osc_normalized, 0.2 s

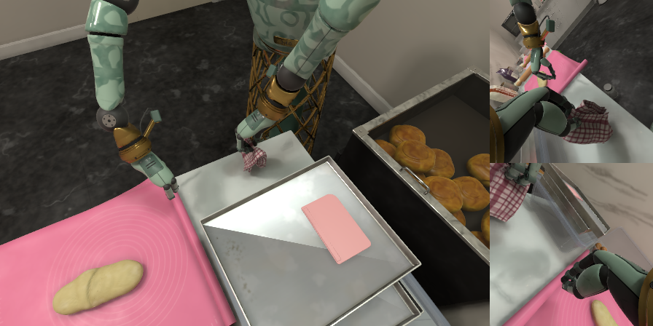R 471 -164 787, 1 3 -100, 49 87 4, 0, tips 12 36 103, 19 42 105, 3 41 104. L 314 -18 824, -10 10 -99, -70 70 14, 1, tips 14 -36 102, 17 -50 104, 4 -49 104. Camera 682 93 1355, -50 -18 -85, -32 95 -1

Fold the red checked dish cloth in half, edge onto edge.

[0.000, 0.000, 0.000, 0.000, 0.000, 0.000, 0.99, 0.000, 0.000, 0.000, 0.000, 0.000, 0.000, 0.000, 0.000, 0.000, 0.000, 0.000, 0.000, 0.000, 0.000, 0.000, 1.00, 0.000, 0.000, 0.000, 0.000, 0.000, 0.000, 0.000, 0.000, 0.000]
